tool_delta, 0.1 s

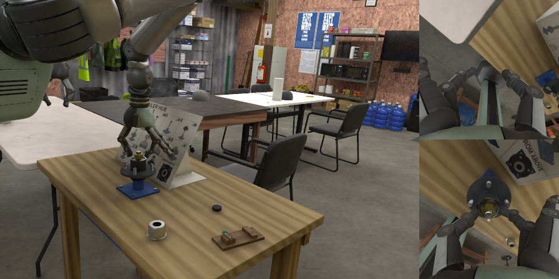R -200 329 975, -1 100 0, 100 1 3, 36, tips 0 -28 144, 23 100 131, 0 26 146, -23 101 131. L -540 225 1183, -1 100 -1, 99 0 -11, 47, tips 0 33 145, 23 -102 129, 0 -32 147, -23 -102 129. Base. Camera 459, 2 27 96, 100 -6 0

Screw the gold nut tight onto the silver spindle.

R500500500500500450501t500500500i500503497m500501500r500503498 L500500500500500500501t500500500i500500500m500500500r500500500 B500500500
